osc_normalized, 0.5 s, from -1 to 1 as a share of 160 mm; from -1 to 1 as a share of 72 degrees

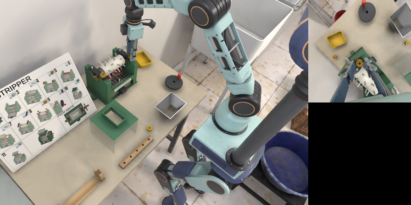R 562 23 948, 0 0 -100, -90 43 0, 33. Base. Camera -7 683 1749, 31 -52 -80, -75 -64 13

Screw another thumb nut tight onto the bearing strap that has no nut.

[0.000, 0.001, 0.005, 0.002, 0.001, 0.809, 0.52, 0.000, 0.000, 0.000]
